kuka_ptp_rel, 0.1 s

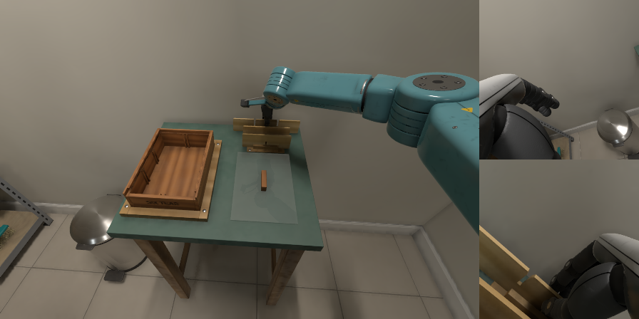R joints 99 36 -100 65 -128 57 -110, 730 -322 47, 7 -3 -100, 91 -41 7, 0, tips 15 39 124, 21 53 125, 4 54 125. L joints 143 62 -66 95 94 -115 34, 438 360 471, 0 0 -100, -100 0 0, 96, tips 15 12 123, 21 -106 124, 4 -106 125. Torso joints 186. Base. Head -20 46. Camera 198 -28 480, 66 -24 -72, -35 -94 0

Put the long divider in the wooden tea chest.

R: PTP_REL {A1 0.12, A2 0.05, A3 0.03, A4 0.08, A5 0.09, A6 0.12, A7 -0.08}
